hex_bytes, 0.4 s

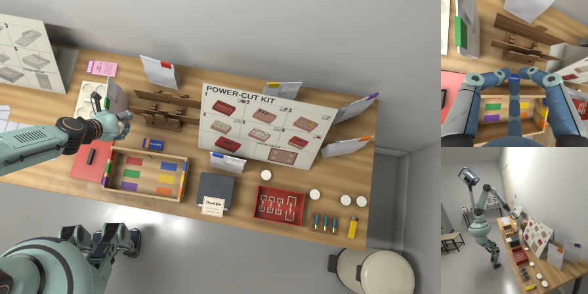R -305 1028 312, 32 85 42, 88 -11 -45, 15, tips 0 -16 146, 13 8 146, -13 8 146. Base. Camera 1222, 0 98 21, 100 0 0

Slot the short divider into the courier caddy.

88885B8E35FA81AABFE4C800800800800800800800800800800800800
